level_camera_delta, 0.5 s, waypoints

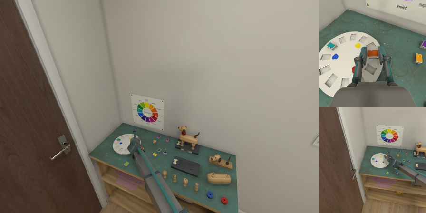R -199 829 872, -11 50 86, 99 -1 13, 30. Base. Camera 894, 0 51 86, 100 0 0

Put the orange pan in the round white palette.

R503516507491502500496 B500500500
